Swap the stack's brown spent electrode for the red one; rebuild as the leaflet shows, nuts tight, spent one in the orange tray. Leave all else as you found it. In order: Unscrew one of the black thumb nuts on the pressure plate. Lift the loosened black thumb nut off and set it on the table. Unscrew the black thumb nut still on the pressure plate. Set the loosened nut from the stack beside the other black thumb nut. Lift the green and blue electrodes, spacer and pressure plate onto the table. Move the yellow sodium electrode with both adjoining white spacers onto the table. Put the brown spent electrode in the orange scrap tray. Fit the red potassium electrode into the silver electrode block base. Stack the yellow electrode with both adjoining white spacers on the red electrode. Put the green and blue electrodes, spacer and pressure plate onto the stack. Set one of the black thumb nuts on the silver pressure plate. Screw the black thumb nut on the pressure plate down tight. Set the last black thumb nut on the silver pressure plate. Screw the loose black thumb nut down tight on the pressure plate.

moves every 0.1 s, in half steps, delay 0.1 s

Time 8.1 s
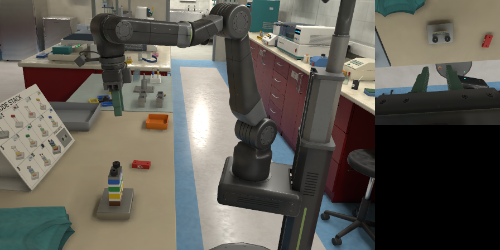C521 R456586482510600501494500600035e534522521

hold
R503498501
hold
R503496503
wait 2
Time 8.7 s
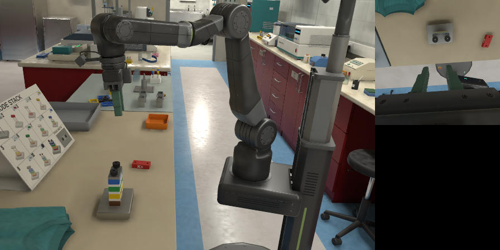C521 R456585482510600501494500600035e534521521

R503500501
hold
R503506501e500508500
R501516502e498518501
R501528502e498532501
R503540501e500540500
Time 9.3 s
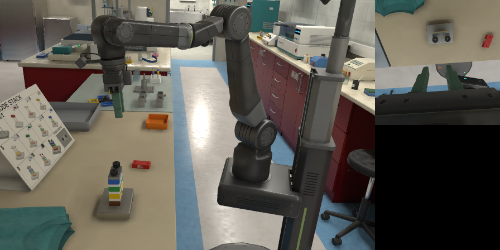C521 R456588482510600501494500600035e534525521

R503550503e500544500
R503550503e500544500
R501546502e498544501
R501542502e497542499
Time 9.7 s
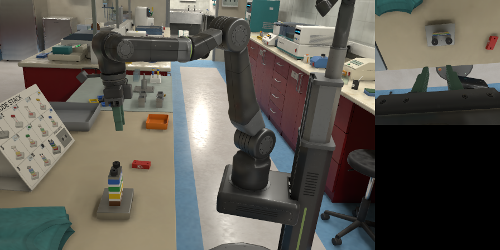C521 R456599482510600501494500600035e534535521

R503536501e500540500
R503536501e500540500
R503538501e500540500
R501540502e498540501
